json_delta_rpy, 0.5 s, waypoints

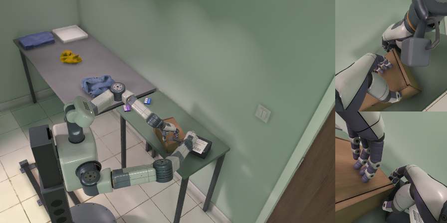R 746 46 866, 25 39 -89, 69 57 44, 56, tips 15 12 125, 24 82 125, 6 82 125, -10 40 66, -21 39 60. L 630 77 895, 10 0 -99, -99 -5 -10, 71, tips 15 -6 125, 21 -89 126, 4 -93 125, -12 -87 122, -28 -89 109. Base. Camera -37 -1093 2242, 36 68 -64, 91 -40 9

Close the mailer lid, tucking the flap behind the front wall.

{"right": {"position": {"x": 2.2, "y": 0.4, "z": -2.1}, "rotation": {"roll": 0.0, "pitch": 0.1, "yaw": 0.0}, "thumb": {"thumb_x": -0.1, "thumb_y": 0.1, "thumb_z": 0.0}, "index": {"index_x": -0.2, "index_y": -0.4, "index_z": 0.0}, "middle": {"middle_x": 0.0, "middle_y": 0.2, "middle_z": 0.0}, "ring": {"ring_x": -0.1, "ring_y": 0.0, "ring_z": 0.1}, "little": {"little_x": 0.4, "little_y": 0.0, "little_z": 0.0}}, "left": {"position": {"x": 0.0, "y": 0.4, "z": -4.3}, "rotation": {"roll": 0.0, "pitch": 0.9, "yaw": 0.0}, "grip": 0.52, "thumb": {"thumb_x": 0.5, "thumb_y": -12.0, "thumb_z": -0.5}, "index": {"index_x": 0.1, "index_y": 7.7, "index_z": 0.3}, "middle": {"middle_x": 0.0, "middle_y": 7.3, "middle_z": -0.1}, "ring": {"ring_x": 0.0, "ring_y": 3.6, "ring_z": 0.0}, "little": {"little_x": 0.0, "little_y": 2.8, "little_z": 0.1}}}
